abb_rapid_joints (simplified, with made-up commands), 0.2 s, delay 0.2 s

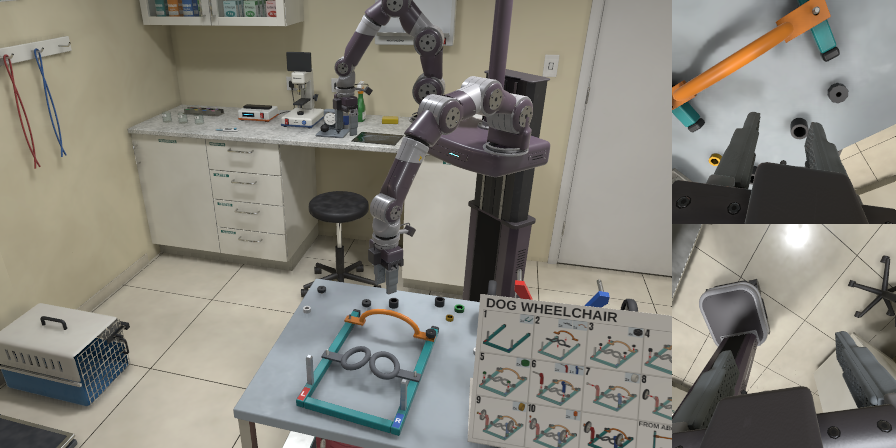R joints 42 3 27 117 0 33 -42, 279 -387 334, 0 0 -100, 0 -100 0, 94. L joints 10 63 21 62 0 34 -10, 534 276 109, -1 0 -100, 0 -100 0, 45. Torso joints 915. Base. Camera 1218 1304 898, -42 -79 -44, -88 47 -2
T_ROB_R: MoveAbsJ [42.3,2.8,27.3,116.9,-0.1,33.0,-42.2], v10, fine, tool0;
T_ROB_R: g_MoveTo 94.0;
T_ROB_L: MoveAbsJ [10.4,63.5,21.1,61.6,-0.3,34.4,-10.2], v10, fine, tool0;
T_ROB_L: g_MoveTo 45.2;
Set_torso [914.5];
Set_base [0.0,0.0,0.0];

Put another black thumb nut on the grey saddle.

T_ROB_R: MoveAbsJ [42.3,2.8,27.3,116.9,0.0,33.0,-42.3], v10, fine, tool0;
T_ROB_L: MoveAbsJ [4.5,70.8,19.5,55.7,0.0,34.9,29.8], v200, fine, tool0;
Set_base [0.1,0.0,0.0];
